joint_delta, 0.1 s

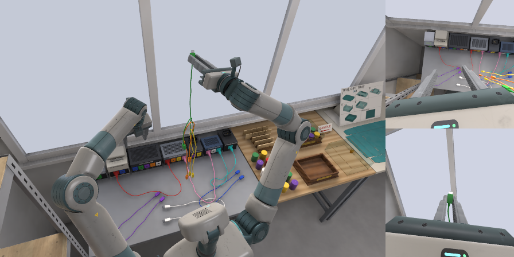R joints 156 37 -81 93 -106 79 -112, 516 -184 898, 99 12 1, 12 -97 -23, 17. L joints 151 14 -120 82 -47 84 -123, 589 64 513, 31 2 -95, 6 -100 0, 80. Torso joints 635. Base. Camera -183 212 1348, 61 -35 -71, -47 -88 3

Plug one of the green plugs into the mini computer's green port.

R500500500502499500501483 L529538544710384356614500 B500500500
